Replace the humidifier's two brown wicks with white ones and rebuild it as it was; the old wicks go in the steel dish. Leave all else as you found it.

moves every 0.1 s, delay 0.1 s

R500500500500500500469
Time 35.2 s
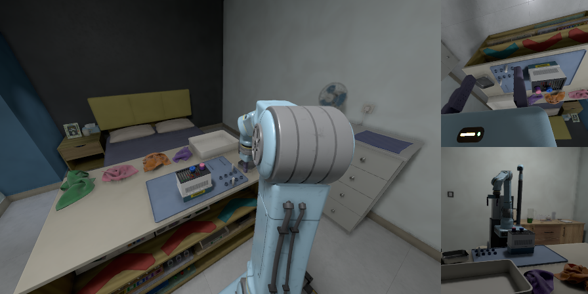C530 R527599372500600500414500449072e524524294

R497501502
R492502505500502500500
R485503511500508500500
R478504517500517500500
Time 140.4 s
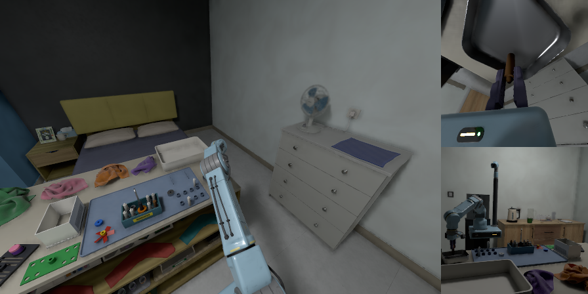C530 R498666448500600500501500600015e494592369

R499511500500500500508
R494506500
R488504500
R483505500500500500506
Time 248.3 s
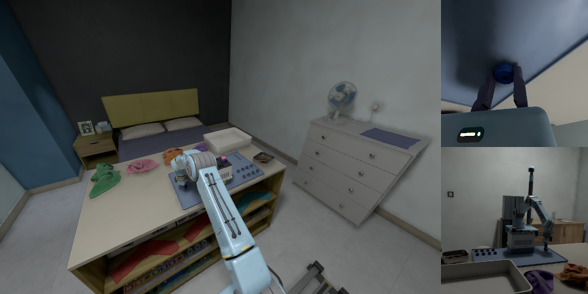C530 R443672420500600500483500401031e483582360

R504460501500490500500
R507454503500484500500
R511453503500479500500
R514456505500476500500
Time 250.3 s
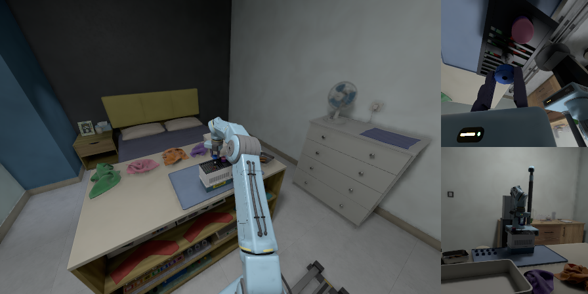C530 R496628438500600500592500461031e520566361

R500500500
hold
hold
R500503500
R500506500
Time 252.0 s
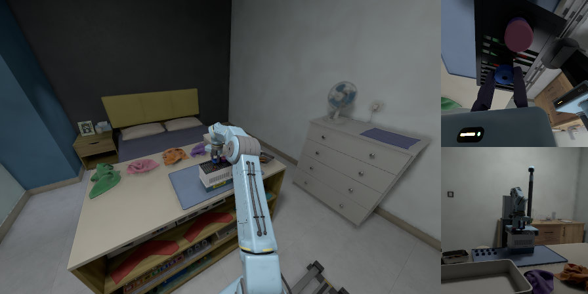C530 R495634438500600500579500439031e518567361

R493502496500550500500
R492502497500552500500
R492502499500552500500e489500499
R491502500500552500500
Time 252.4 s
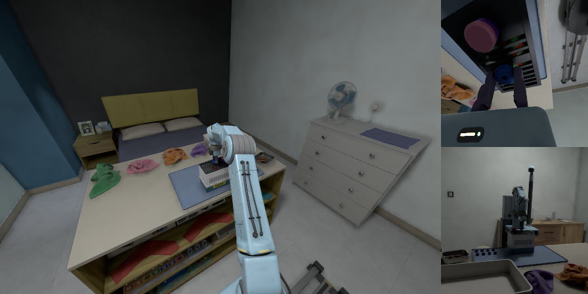C530 R493634436500600500517500402031e513565360

R491502502500553500500
R491502504500554500500
R492502505500555500500
R493502507500554500500
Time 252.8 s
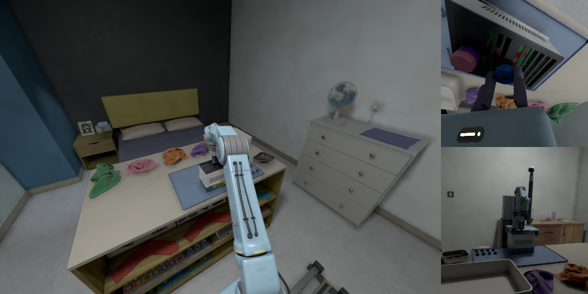C530 R490634437500600500442500418031e507566360

R494502508500555500500
R496502509500555500500
R498502509500555500500
R499502509500554500500
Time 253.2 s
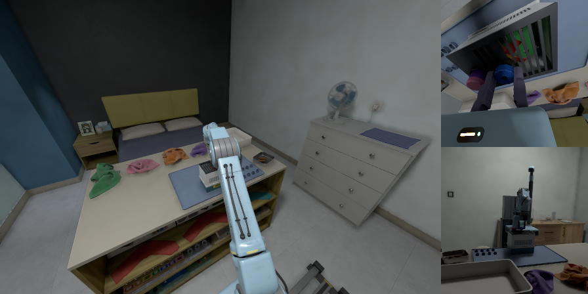C530 R488634439500600500401500487031e501570361

R501502509500554500500
R503502509500555500500
R504502508500555500500
R506502507500554500500
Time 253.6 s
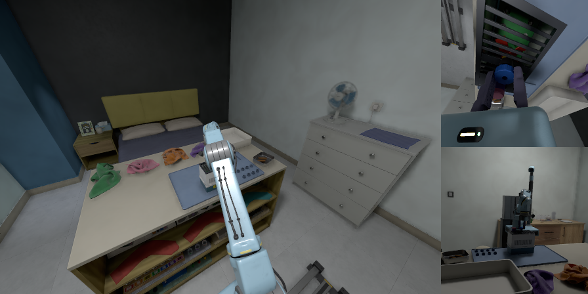C530 R489634442500600500423500563032e498574362

R507502506500554500500
R507502504500554500500
R508502503500555499500
R508502501500555499500
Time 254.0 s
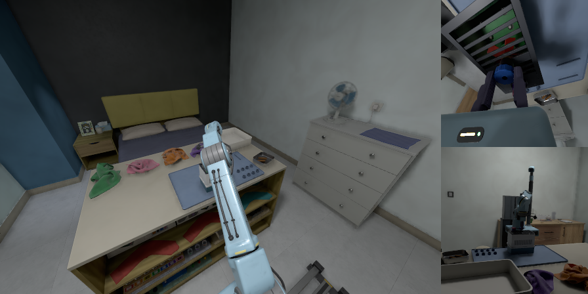C530 R491634444500600500492500600032e495577363

R508502499500555500500
R507502498500555500500
R506502496500554499500
R505502495500555499500
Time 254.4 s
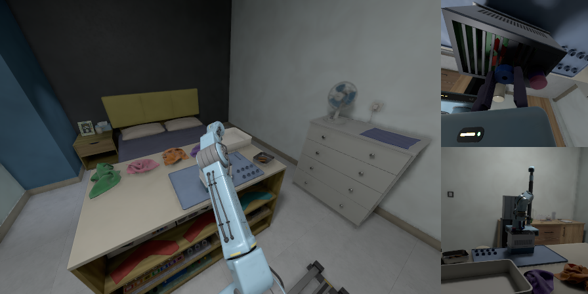C530 R494634443500600500567500574032e491577362

R504502494500556499500
R502502493500555499500
R500502492500555499500
R499502492500555499500
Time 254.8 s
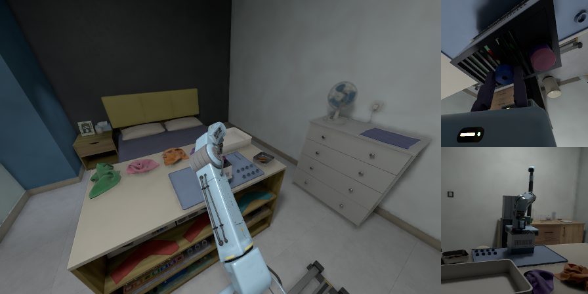C530 R496634440500600500600500502031e485578359

R498502494500548499500
R497502495500539499500e480515498
R497501497500525499500e481517499
R498501499500511499500
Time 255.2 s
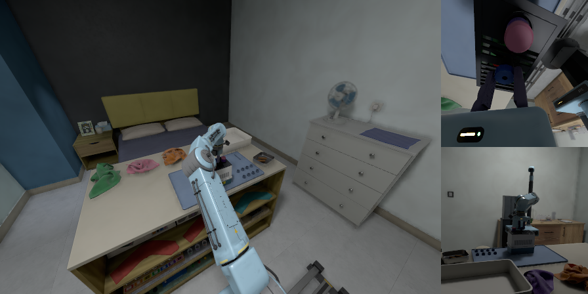C530 R495635438500600500581500441031e478582358

hold
hold
R499501500500500500510
hold
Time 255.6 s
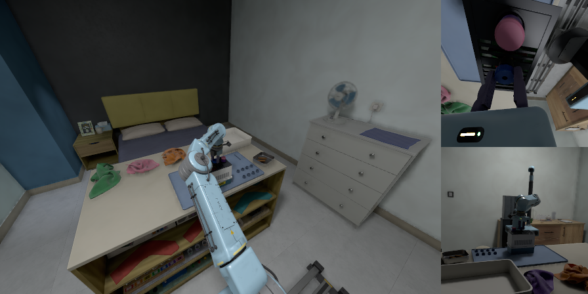C530 R495635438500600500578500437031e477583358

hold
hold
hold
R500501499500497499500
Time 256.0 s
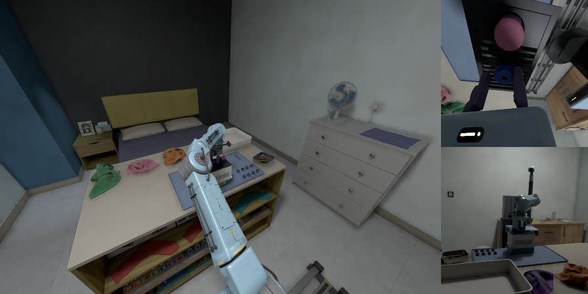C530 R495635438500600500578500437042e477583358

R502501499500492500500e497503500
R504500501500480500500
R504500505500467500500
R503499508500456500500
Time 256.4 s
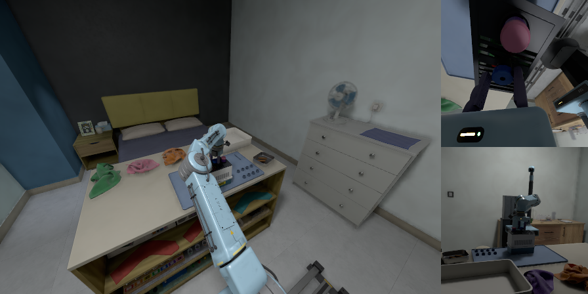C530 R496635438500600500593500463042e479582358

R501500509499450500500
R499500509499448500500
R498500509500447500500
R497500508500447500500
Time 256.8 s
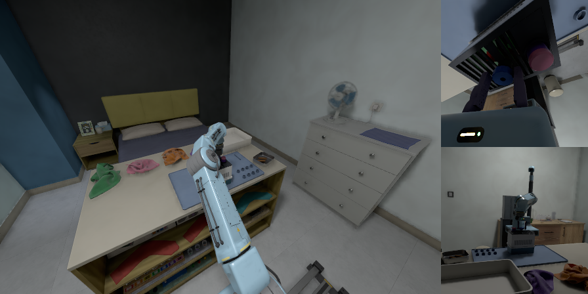C530 R496635442501600500592499538042e486580361

R495500507500447501500
R493500506499447501500
R492500505499446500500
R491501503500447500500
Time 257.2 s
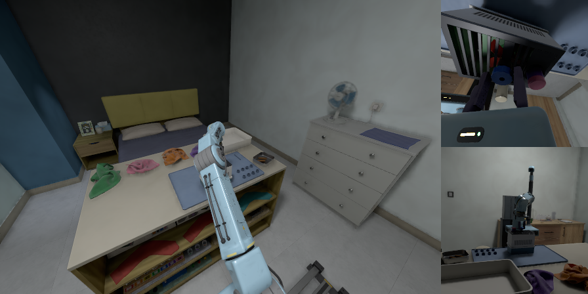C530 R494635445500600500536500593042e492580363

R491500501500447500500
R491500499500447500500
R491500498500447500500
R492500496500446500500
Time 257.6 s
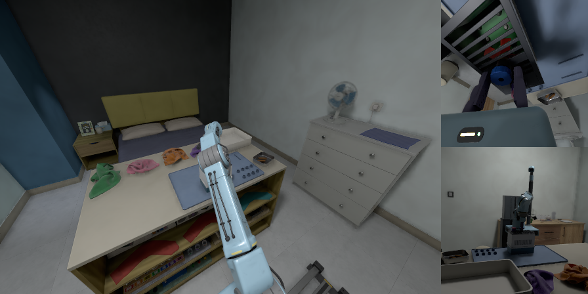C530 R490635445500600500459500591042e494578363

R493500494499447500500
R494500493499447500500
R495500492500447500500
R497500491500447500500
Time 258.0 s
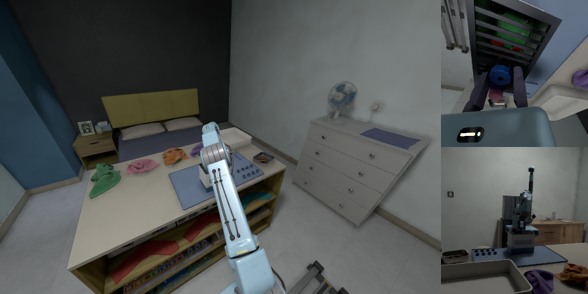C530 R487635442500600500406500534042e496574362

R499500491500446500500
R501500491500447500500
R503499491500447501500
R504500492500447500500
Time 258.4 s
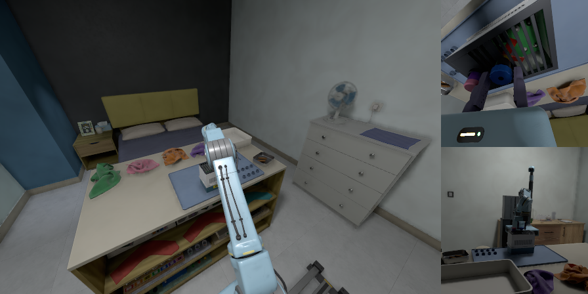C530 R487635438500600500410500455042e501568359

R506500493500447500500
R506500494499447500500
R508499496500447500500
R509500498500447500500
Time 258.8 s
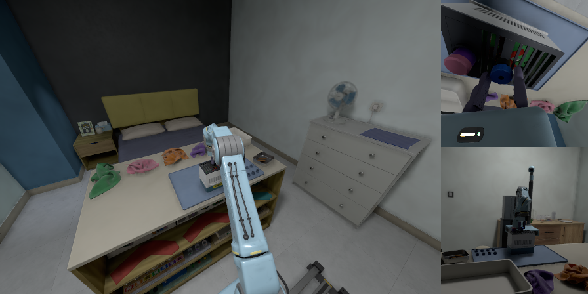C530 R490635435500600500469500405042e508565358

R510500499500446501500
R509500501500448501500
R508500503500449500500
R507500504500449500500
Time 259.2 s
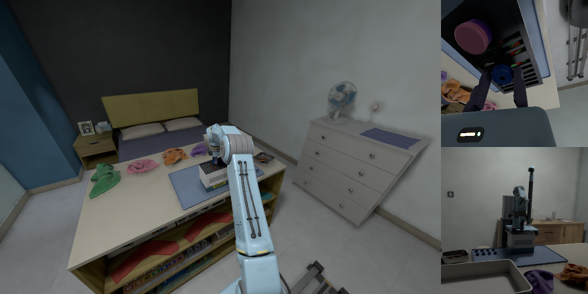C530 R494635436500600500546500411042e515565360

R507500505500450500500
R506500506500458500500
R503501505500467500500
R501501503500481500500
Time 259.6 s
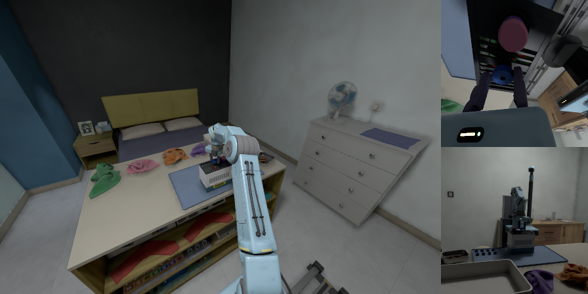C530 R496635438500600500590500456042e519567362

R500500501500493500500
hold
hold
R499499500
R499498501499500501460
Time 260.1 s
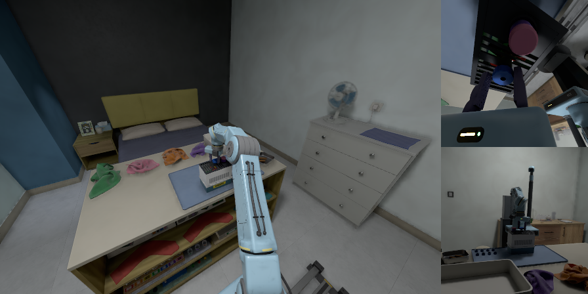C530 R496635438500600500592500461042e519568362

hold
hold
hold
hold
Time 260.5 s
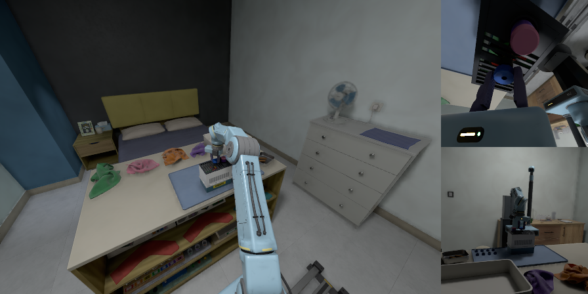C530 R496635438500600499592500461032e519568362

hold
R500500499500502500500
R499500498500513500500
R498500497500525500500
